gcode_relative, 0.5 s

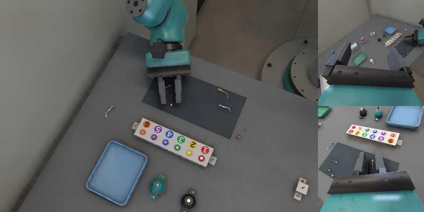R 819 -55 27, 46 79 -42, 86 -50 0, 22. L 599 200 293, 97 -7 -24, -17 -89 -42, 94. Camera 968 188 656, -17 -35 -92, -83 55 -6

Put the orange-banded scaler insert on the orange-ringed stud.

T1 G91 G1 X-0.7 Y-0.3 Z-2.1
